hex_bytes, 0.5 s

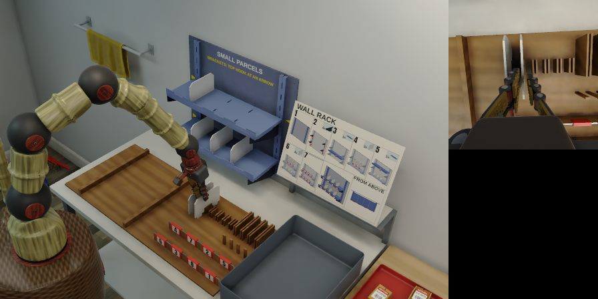R -71 1314 1462, 17 97 19, 74 0 -67, 14. Camera 1425, 0 60 80, 100 -1 0

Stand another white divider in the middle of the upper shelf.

7F37FE82C800800800FFF
